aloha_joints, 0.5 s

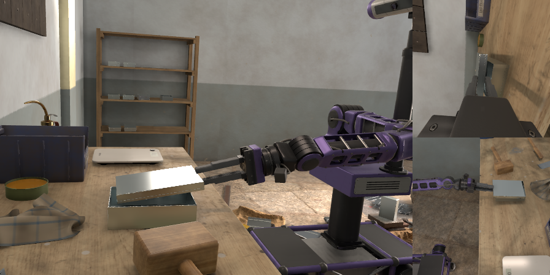R joints -88 90 -87 84 58 11 123, 653 407 81, 98 -4 -22, -22 0 -98, 18. Torso joints 57. Camera 838 1156 317, -24 -95 -19, -97 24 6
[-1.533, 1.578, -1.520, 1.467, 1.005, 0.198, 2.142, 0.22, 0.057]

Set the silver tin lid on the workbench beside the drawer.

[-1.584, 1.200, -1.198, 1.874, 0.873, -0.254, 1.956, 0.16, 0.057]
